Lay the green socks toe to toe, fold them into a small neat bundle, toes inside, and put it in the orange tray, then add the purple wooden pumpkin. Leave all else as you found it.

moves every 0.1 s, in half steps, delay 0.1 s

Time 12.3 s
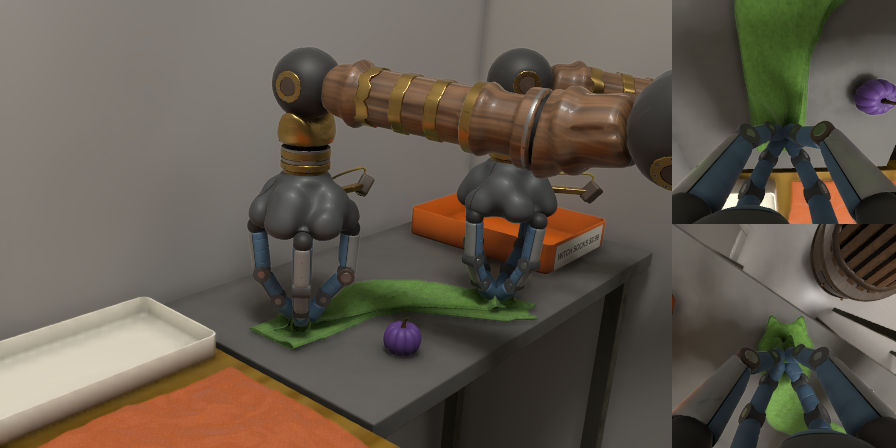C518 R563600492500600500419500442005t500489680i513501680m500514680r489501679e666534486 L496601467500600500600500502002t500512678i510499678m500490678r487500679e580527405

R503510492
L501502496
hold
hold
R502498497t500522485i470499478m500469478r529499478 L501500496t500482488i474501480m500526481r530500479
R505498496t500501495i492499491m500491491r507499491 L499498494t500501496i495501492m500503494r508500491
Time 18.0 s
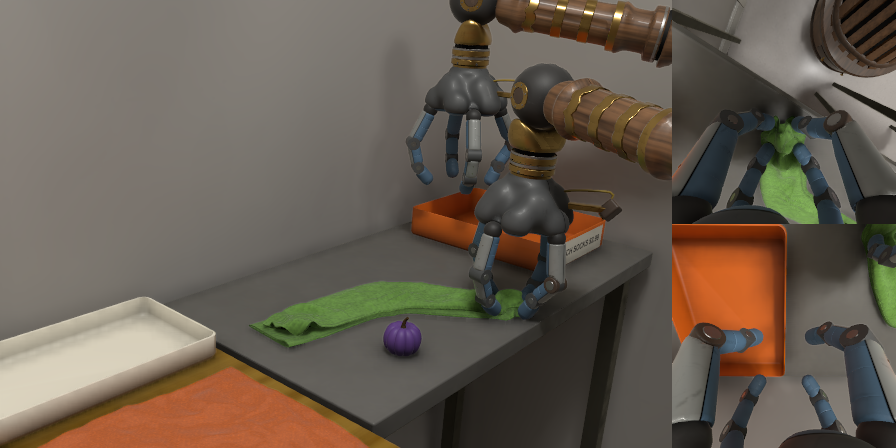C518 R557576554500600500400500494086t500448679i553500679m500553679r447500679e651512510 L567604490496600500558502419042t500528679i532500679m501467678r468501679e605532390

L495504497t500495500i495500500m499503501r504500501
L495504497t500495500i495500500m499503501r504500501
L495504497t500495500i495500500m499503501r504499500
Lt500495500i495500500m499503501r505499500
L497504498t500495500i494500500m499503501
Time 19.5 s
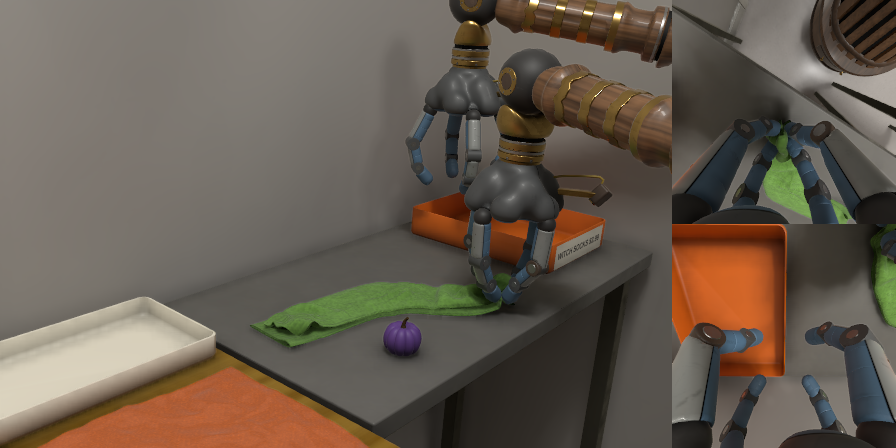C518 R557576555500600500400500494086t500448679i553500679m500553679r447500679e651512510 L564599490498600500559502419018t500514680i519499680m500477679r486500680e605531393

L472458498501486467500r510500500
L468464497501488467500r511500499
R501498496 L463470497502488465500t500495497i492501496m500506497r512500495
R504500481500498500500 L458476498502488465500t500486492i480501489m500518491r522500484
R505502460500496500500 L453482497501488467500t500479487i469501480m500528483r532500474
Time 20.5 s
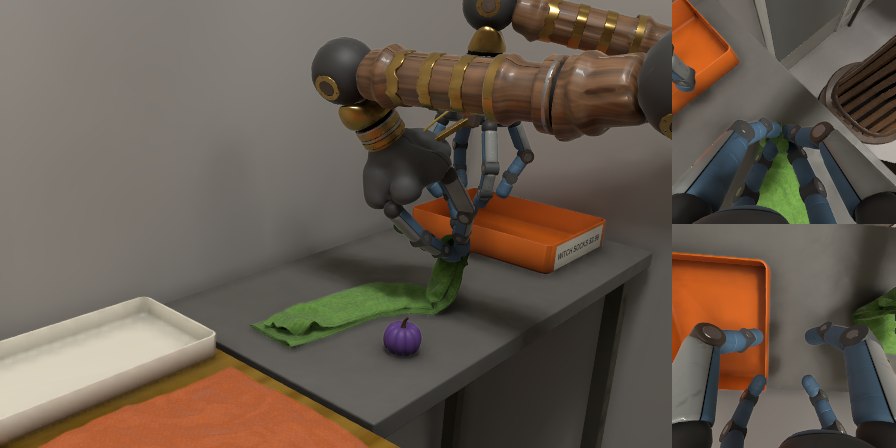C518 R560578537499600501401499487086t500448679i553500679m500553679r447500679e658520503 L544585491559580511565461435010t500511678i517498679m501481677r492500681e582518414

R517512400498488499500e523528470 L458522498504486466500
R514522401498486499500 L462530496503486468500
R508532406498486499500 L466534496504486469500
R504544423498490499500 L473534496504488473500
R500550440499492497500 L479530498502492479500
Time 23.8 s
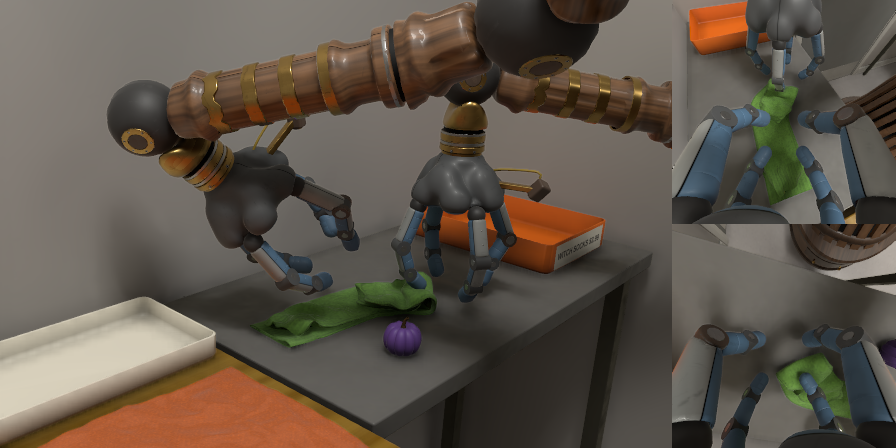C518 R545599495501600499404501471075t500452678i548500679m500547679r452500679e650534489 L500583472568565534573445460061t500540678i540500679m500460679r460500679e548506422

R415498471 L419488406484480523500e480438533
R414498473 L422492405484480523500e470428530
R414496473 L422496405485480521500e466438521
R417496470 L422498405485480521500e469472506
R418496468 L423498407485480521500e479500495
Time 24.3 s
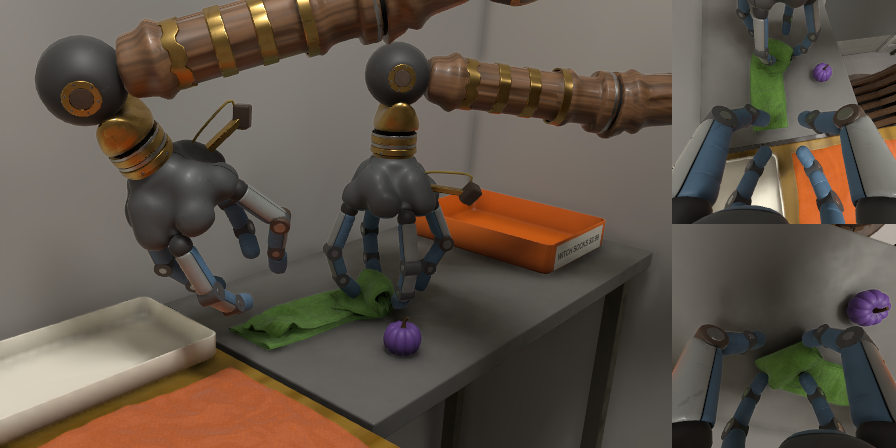C518 R524599489501600499404501471075t500452678i548500679m500547679r452500679e627530490 L479581450548579537588456480060t500540678i540500679m500460679r460500679e544490429

R422490461503506502500 L434498416486482520500e484510492
R427486450504514501500 L445498431489486517500e487510491
R433484442506520499500 L456498448493490514500e487510491
R438482438507522497500 L468498461495492511500e490508493
R442482439507522497500 L484500477495494507500
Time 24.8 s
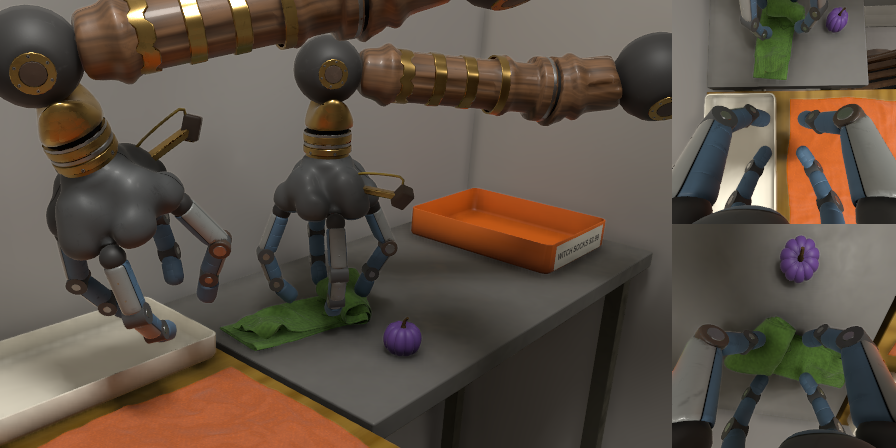C518 R502596476503600502402504483076t500452678i548500679m500547679r452500679e605525487 L461581429528590535596471499060t500540678i540500679m500460679r460500679e540491428

R446482444506520499500
R457486453506516499500 L501498498
R468488466503512499500
R484492482502506501500
hold
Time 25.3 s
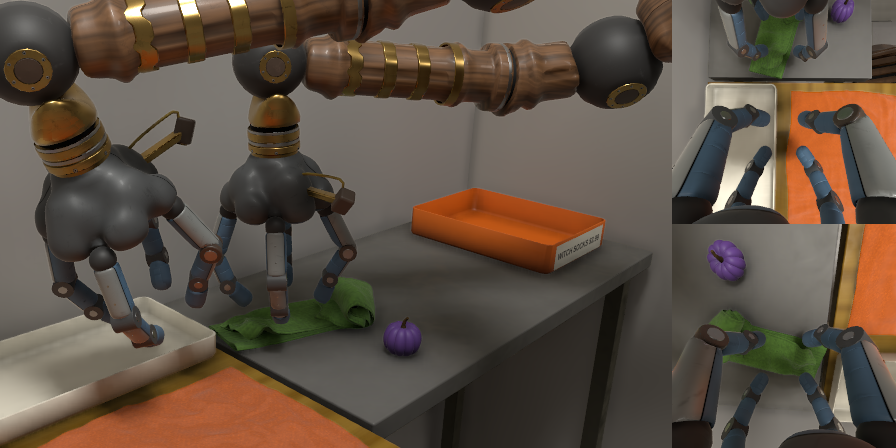C518 R489593464507600506400507498076t500452678i548500679m500547679r452500679e588520479 L459581427525591534596473501060t500540678i540500679m500460679r460500679e540492428

R503500499
hold
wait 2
R503498499
L502500501
hold
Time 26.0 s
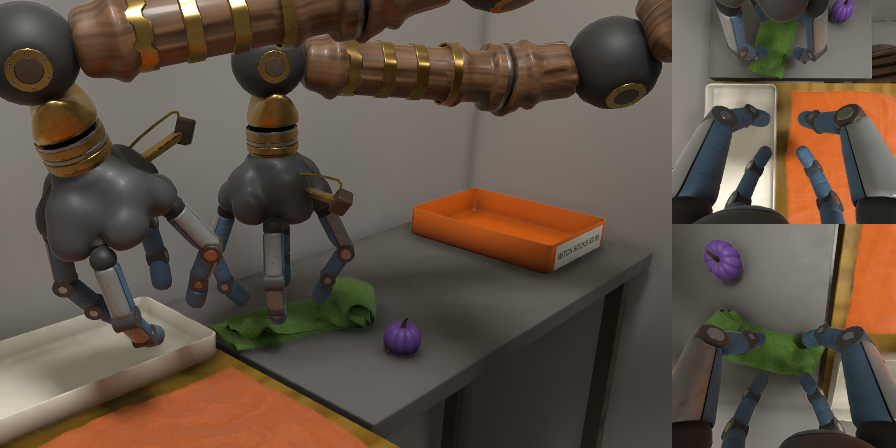C518 R489593464506600506400506498076t500452678i548500679m500547679r452500679e588520478 L459581427525591534596473501060t500540678i540500679m500460679r460500679e540492428

hold
hold
hold
R489498498500504500500
R475498498500508500500e466478494
R466498496498510499500
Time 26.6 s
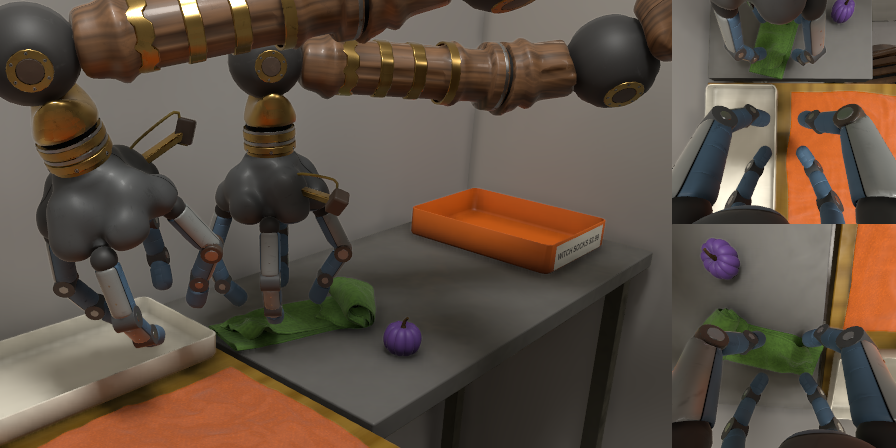C518 R487593464506600506400506500076t500452678i548500679m500547679r452500679e587520478 L460582427525591534596473501060t500540678i540500679m500460679r460500679e540492428

R463498494498510499500
R464498492500508500500
R470498494500506500500
R484496499
hold
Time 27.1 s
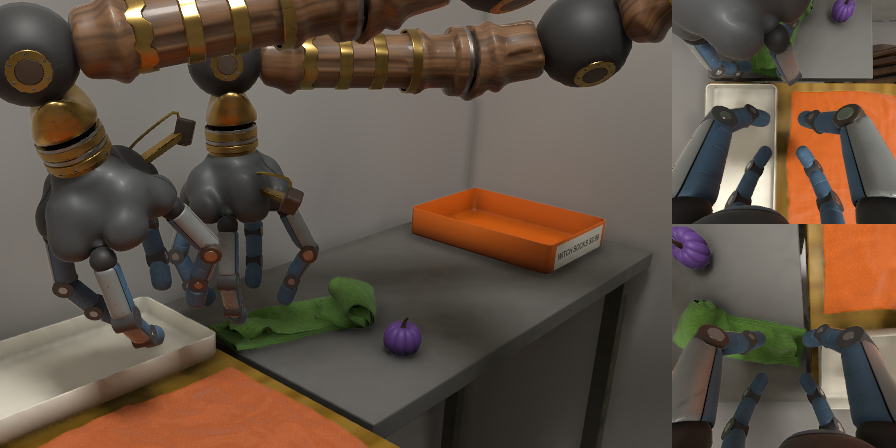C518 R478593463508600505401508508076t500452678i548500679m500547679r452500679e576514474 L459582427525591534596473501060t500540678i540500679m500460679r460500679e540492428

R503498499
hold
R503500499t500502500i497500500m500497500r503500500 Lt500498500i497500500m500503500r503500500
R503512499t500504500i495500500m500495500r505500500 Lt500493500i492500500m500508500r508500500
R501524498m500495500r505500500 Lt500489500i488500500m500512500r512500500
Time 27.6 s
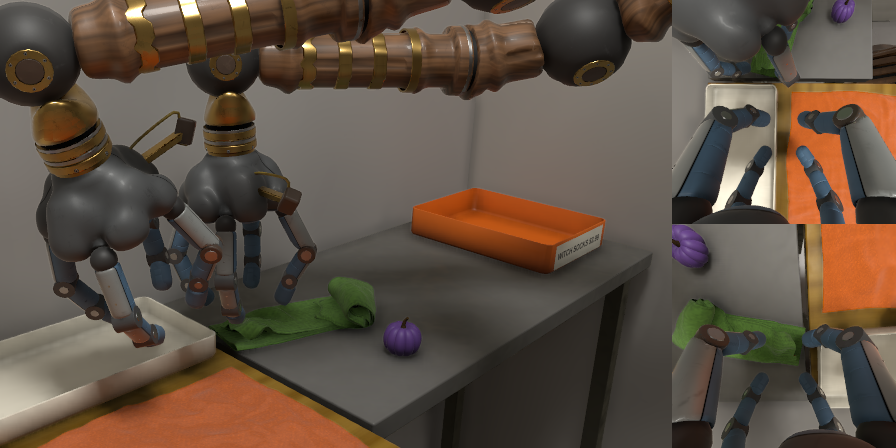C518 R478593463508600505401507508073t500453678i547500679m500546679r453500679e576513473 L459582427525591534596473501058t500539678i539500679m500461679r461500679e540492428

R502532497t500504500i495500500m500495500r505500500 Lt500489500i488500500m500512500r512500500
R503534499t500504500i495500500m500495500r505500500 Lt500489501i487500500m500512500r513500500
R503530499t500504500i495500500m500495500r505500500 Lt500489501i487500500m500513500r513500500
R503520499t500504500i495500500m500495500r505500500 Lt500494500i498500499m500505499r502500499
R503514499t500504501i495500500m500495500r505500500 Lt500493496i489500495m500511495r511500495
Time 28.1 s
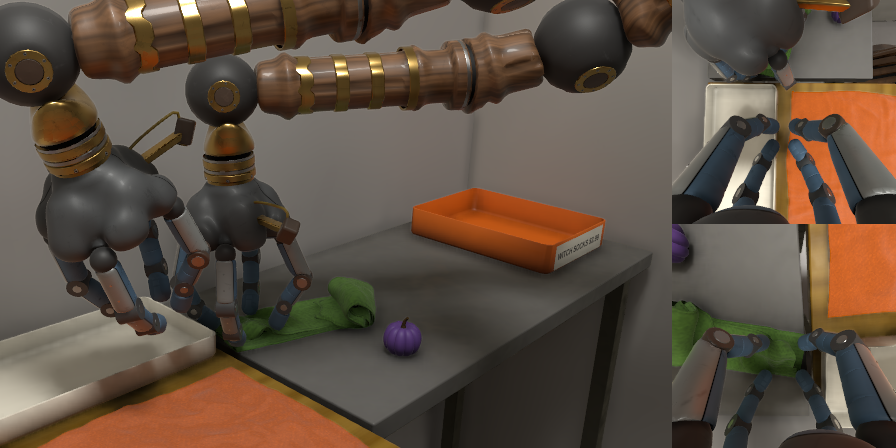C518 R478602463508600504401508508059t500460678i539500679m500539679r461500679e575515470 L459582427525591534596473501023t500521680i521500680m500479680r479500680e540492428

R503510499t500504501i495500500m500495500r505500500 Lt500497499i496500499m500503499r504500499
R506508499t500504500i495500500m500496500r505500500 Lt500495498i493500497m500506497r507500497
R506506502t500506500i496500501m500497501r505500500 Lt500490495i486500492m500514492r514500492
R508506503t500506500i496500501m500497501r505500500 Lt500482490i476500484m500525484r524500484
Rt500505500i496500501r506500500 Lt500487492i481500488m500520488r519500488
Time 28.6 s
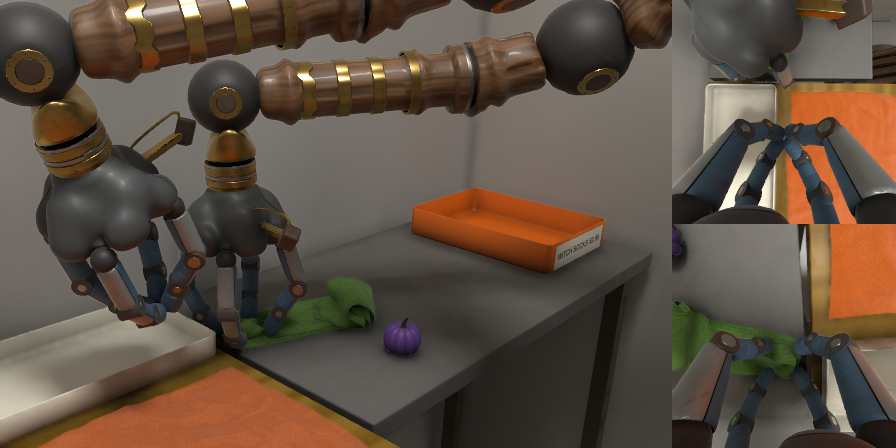C518 R478603463507600504401507508044t500467679i531500678m500530678r468500679e576516470 L459582427525591534596473501004t500512675i511500674m500489674r489500674e540492428

R509506501t500506500i496500501m500497501r506500500 Lt500494497i491499495m500510495r509500495
R509506501t500506500i496500501m500497501r506500500 Lt500501500i499500500m499501500r501500500
R509506501t500506500i496500501m500497501r506500500 Lt500504502i505500503m499495503r494500503
R509506501t500506500i495500501m500497501r506500500 Lt500506503i508500504m499493504r492500504
Rt500506499i495500500m500496500r506500499 Lt500502501i503500501m499497501r497500501
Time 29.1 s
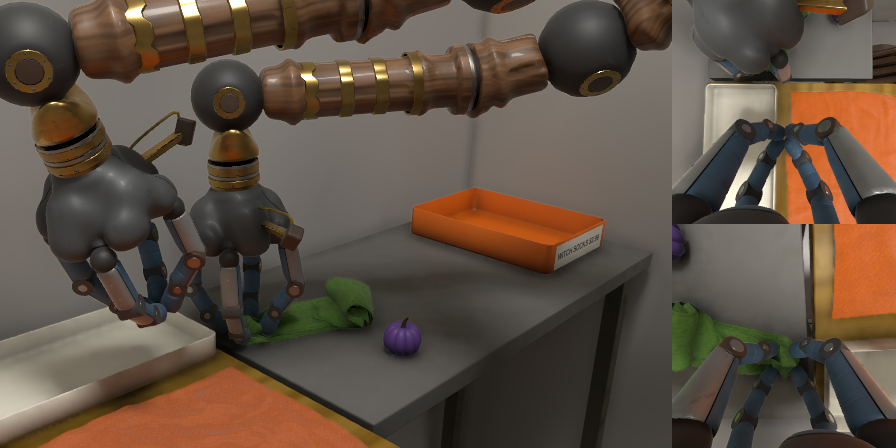C518 R479603463507600504401507508030t500475679i523500679m500524678r476500679e576516470 L459582427525591534596473501008t500515677i513501676m499487676r487501676e540492428

R509506501t500506499i495500500r506500499 Lt500496498i494500497m500506497r506500497
Rt500506500i495500500m500496501r506500500 Lt500489494i485500491m500515491r515500491
R507506500t500505500i496500500 Lt500490494i485500491m500515491r515500491
R509506501t500505500i495500500m500496501r505499500 Lt500495497i492500495m500508495r508499495
Rt500507499i494500500m500495500r507499499 Lt500502501i502500501m500498501r498500501
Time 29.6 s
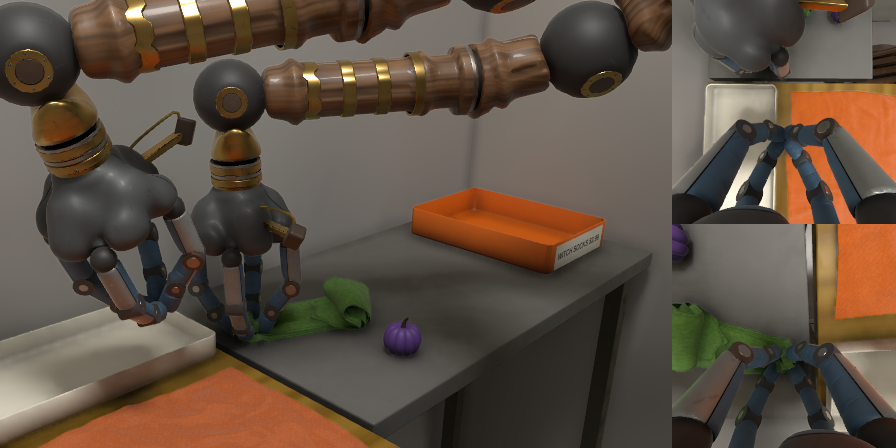C518 R479603464507600505401507508017t500482680i517500679m500519679r482501680e577516471 L459582427525591534596473501003t500512675i510501674m499490674r489501674e540492428

R509508501t500507499m500494500r507499499 Lt500504502i505499502m501496502r496500502
R509508501t500506497i493499496m500493497r508499496 Lr496500502
Rt500515491i479499488m499480489r521499488 Lm500498501
R507506500t500523486i468499479m499469480r532499479 Lt500496498i494500497m500506497r505500497
R511488502500500500500t500525484i465499476m499467477r534500476 Lt500490495i486500493m500513493r513499493
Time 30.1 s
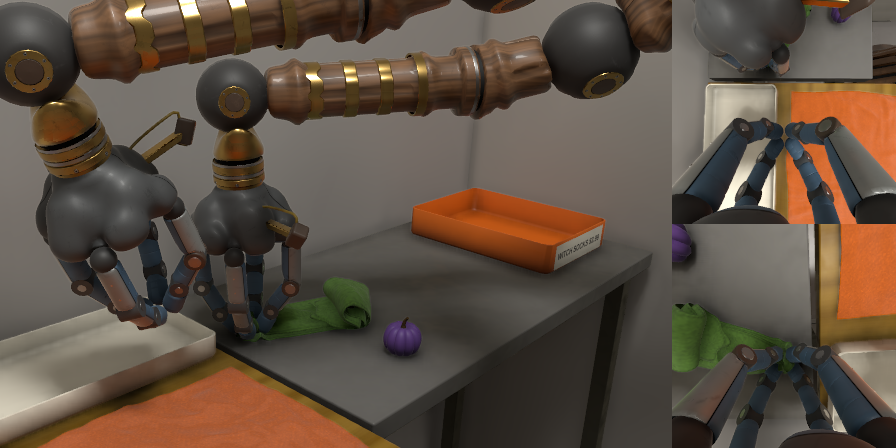C518 R480603464507600505401507508010t500486680i514501679m501516679r486500679e578517471 L459582427525591534596473501010t500516677i515500676m500486676r485501676e540492428

R514470505498502503500e515498520 Lt500489494i484500491m500516491r516499491
R517460507491504513500 Lt500494497i490500495m500510494r510499495
R521458512484506523500 Lt500501500i499500500m500500499r501500500
R524462514482508529500 Lt500504502i504500502m500496502r496500502
R526464515482508529500 Lt500504503i507500504m500493504r494500504
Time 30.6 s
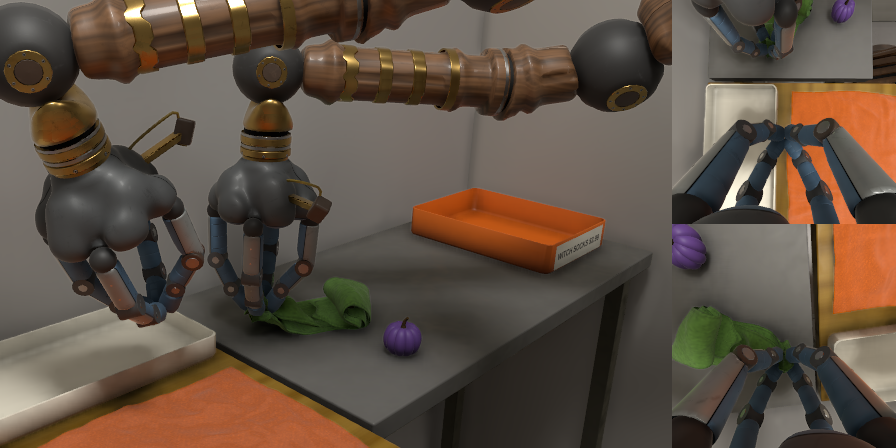C518 R483595466495600497401495511009t500487679i514501679m501515679r486500679e589521478 L459582427526591534596473501005t500513676i511500675m500489675r488501675e540492428

R530468516481508528500 Lt500502501i503500501m500497501r497500501
R534474518481508528500 L502500501501502498500t500497498i495500497m500505497r505500497
R535482519480508530500 L510504517503504495500t500491495i487500493m500513493r512500493
R537486520481508531500e590550474 L520510535506508492500r511499494
R540490523482508529500 L531516557508514488500t500496498i494500497m500507497r506499497
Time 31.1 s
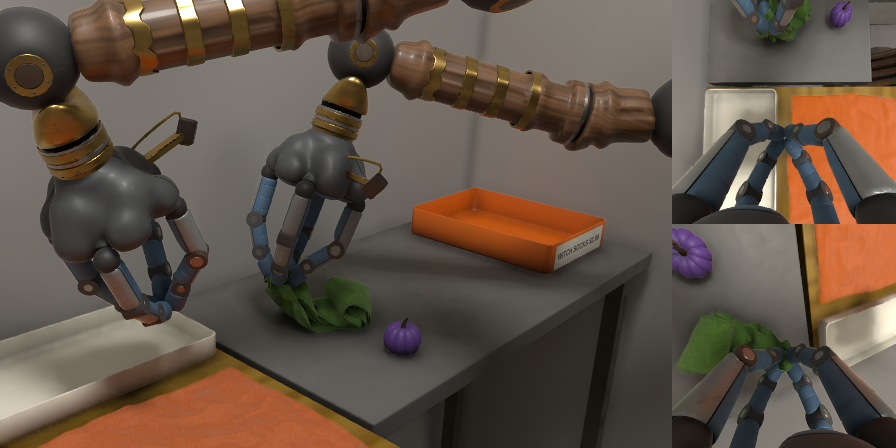C518 R491588470467593481407471521009t500487679i514501679m501515679r486501679e615536478 L461582430529589534595470498004t500513676i511501675m499489675r489501675e540492427

R540494523481508528500 L540520576511518483500t500503502i503500502m500497502r497500502
R540500520480508530500 L545524586514520480500e476498493
R541502518481508531500 L547526590514520480500t500502501e470498491
R541506518482508529500 L551526593516520480500t500502501i503500502m500497502r496500502e466504486
R541510518482508526500 L554526588516520480500t500498499i498499499m501502499r502499499e462510481
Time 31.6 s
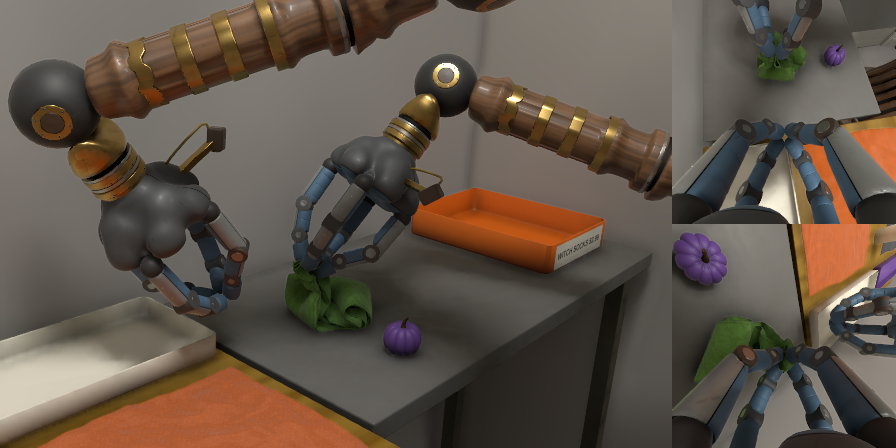C518 R501586476441575470420451535009t500487679i514501679m501515679r486501679e637550461 L473588453549579536587456478009t500515678i513501677m499487677r486501677e536492426

R539516517481508528500 L556528574514518480500t500495497i493499496m501507496r507499496e464516478
R536518515482508529500 L555528562513516485500i493500496r507499496e471520478
R530520513486506524500 L547524542510510490500t500497499i496500498m500505498r504500498e484516484
R527520511490504518500 L538516526505504496500t500501501i501500501m500499501r498500501
R523520509494502508500 L529512515
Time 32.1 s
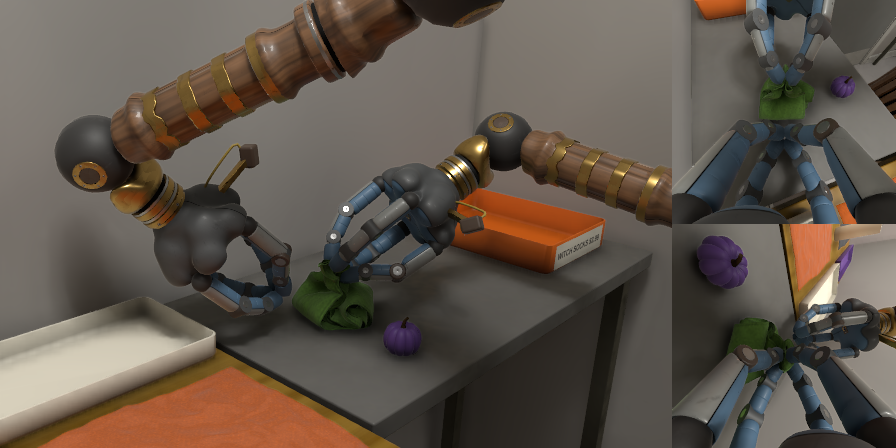C518 R509590481423553465437439548009t500487679i514501679m501515679r487501679e642556437 L487595470565567535576447461005t500513677i511500676m500488676r488500676e529495422

R518518505 L522508510t500503502i504500503m500496502r496500503
R509512501 L512504503i504500502
L504500501501500498500
R501498498
hold
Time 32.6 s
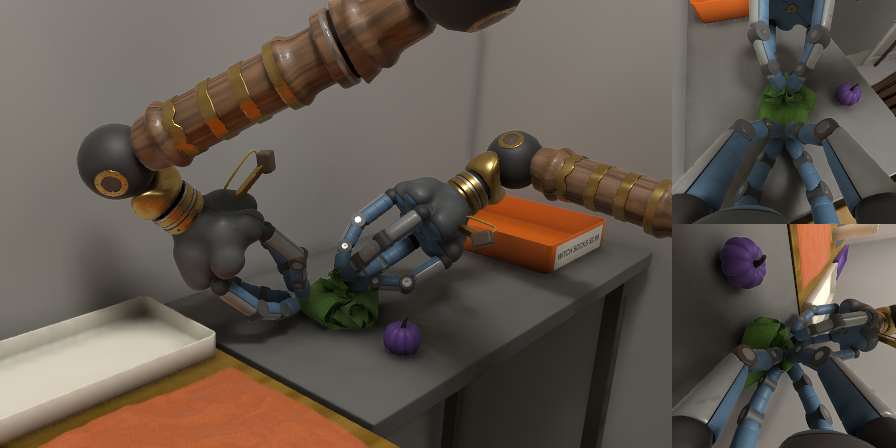C518 R512594482421550464439439550009t500487679i514501679m501515679r487501679e642557434 L491597472565567536575447461012t500516679i516500679m500485678r484500679e532496423

hold
hold
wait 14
R501492496506500487500i467499477m499468478 L506494499
R499484494512500472500t500514490i478499484m499479485r521499485 L509490501
R499478497515500467500t500491498i503499495m499503495r497499495 L515490506
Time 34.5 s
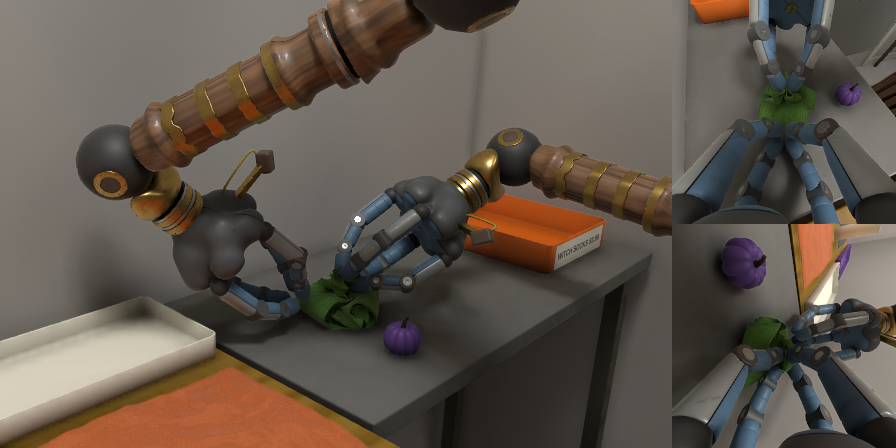C518 R512593482423554465436440549009t500487679i514501679m501515679r487501679e642557434 L492597472566567536575447461012t500516679i516500679m500484678r484500679e532496423

R501478498515500467500t500479500i524499500m499521500r477499500 L520492509
R501484498515500467500t500480500i527499501m499526501r473500501 L520496509
R502492497516500465500t500479501i525499502m499525503r474500502e494476583 L520502506
R506498499516500465500t500490500i511500501m500511501r489500501 L520508506
R509502501515500467500i503500501m500502501r497500501 L515510506
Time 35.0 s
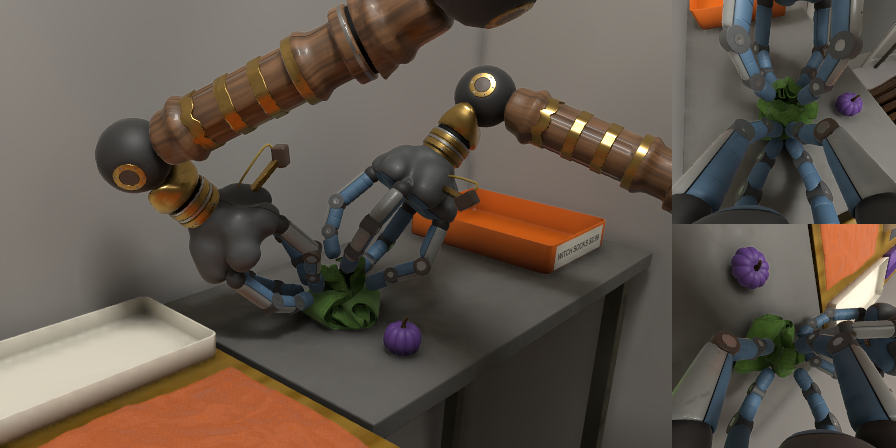C518 R513590483445579475420457542053t500465678i537500678m500538678r463500678e642554450 L496596475565567536575447461012t500516679i516500679m500484678r484500679e537496425

R511502502514500466500i499500500 L512512503
R517504504514500466500r501500500 L511512502
R520508506515500467500i499500500r501500500 L509510501
R524510507515498467500 L504506501
R528512509515498467500 L503502499
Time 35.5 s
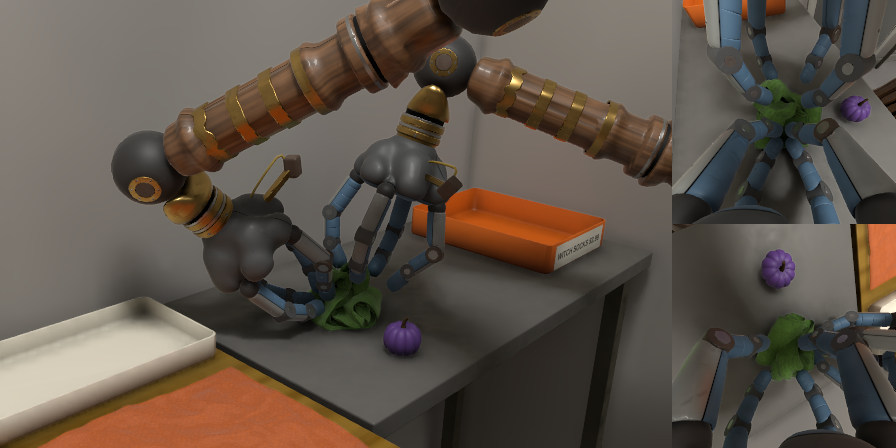C518 R518592485473595488410479537061t500460678i540500679m500540679r459500679e636547466 L500599477566567536575447461012t500516679i516500679m500484678r484500679e538497424

R528514509515500467500 Lr500499500
R526512508512500472500 L501494496
R523506509508500481500e482482526 L498488496
R522490507504500491500 L488476492
R518474505 L480464486
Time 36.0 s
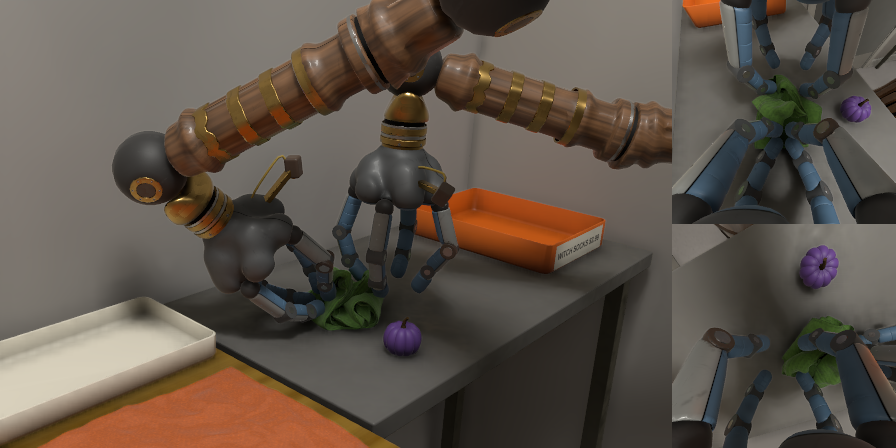C518 R525596488498600499407499536060t500460678i540500679m500540679r460500679e629541475 L499599477566567536575447461012t500516679i516500679m500484678r484500679e539497425

R512460501 L469458479e479478503
R506456499 L465460476
R501470498 L475474483
L491492492
hold
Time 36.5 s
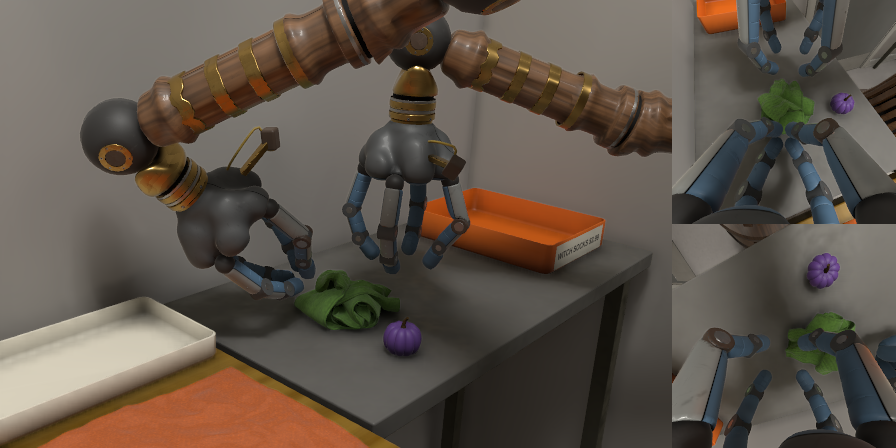C518 R528587489500600500407500536060t500460678i540500679m500540679r460500679e629540477 L492590473565567536575447461012t500516679i516500679m500484678r484500679e536493426

hold
hold
hold
hold
R499498494
hold
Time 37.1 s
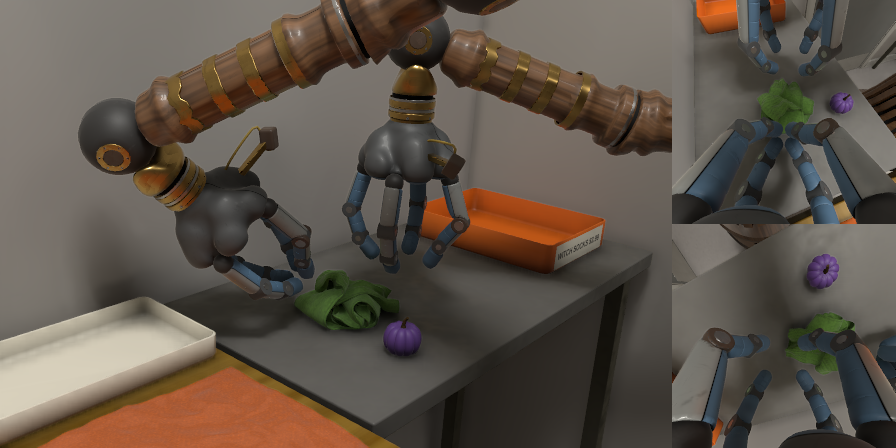C518 R528587489500600500407500536060t500460678i540500679m500540679r460500679e629540477 L492590473566567536575447461012t500516679i516500679m500484678r484500679e536493426

hold
hold
R511516491500514500500t500494501i506500500m500506500r494500500 L495512507500504500500
R521534483500526500500t500489501i512500500m500512500r488500500 L493526517500508500500
R518546484501526498500t500490500 L493534524500508500500
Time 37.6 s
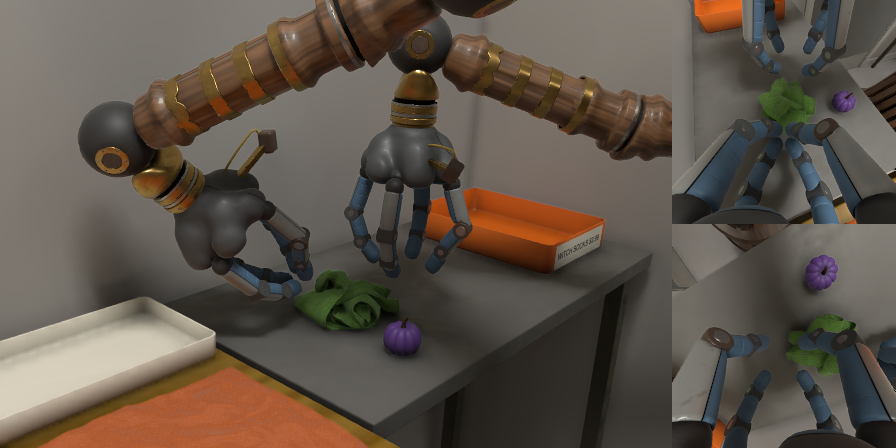C518 R529589489500600499408500539062t500459679i541500679m500541679r459500679e630541475 L492591474566567535575447460012t500516679i516500679m500484678r484500679e534493425

R511548488501520498500r493500500 L498534528502506501500
R504546491e503508485 L509528523502504501500
R497536493502504501500t500499500e499500497 L515518517
R498520499e496498502 L519506511
R501506498 L521500505
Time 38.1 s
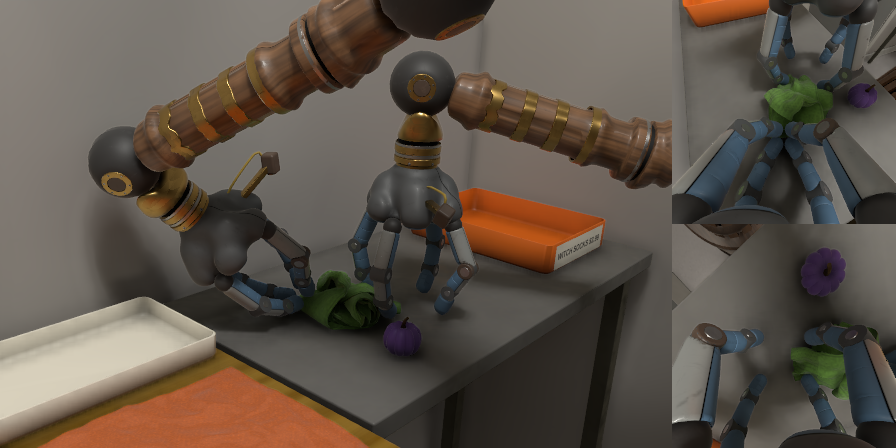C518 R531601486500600500415500553083t500449679i552500679m500551679r448500679e633546468 L493599480568566531572446456012t500516679i516500679m500484678r484500679e525498419

Rm500501500 L522492503
L523486501
R499500497 L526480501
L530478501
L533478501
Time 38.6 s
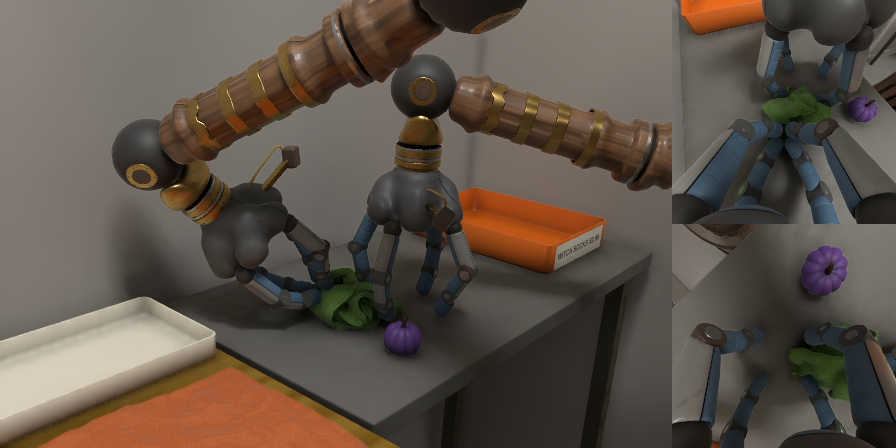C518 R531602486500600500415500553083t500448679i552500679m500551679r448500679e633546467 L499597482568567532573447456012t500516679i516500679m500484678r484500679e534497423

R501498498 L534480499e533486515
R507494500m500501500 L539482500e533486515
R518488502 L542486502e534490514
R528480505m500501500 L547492503
R535472509 L548494501
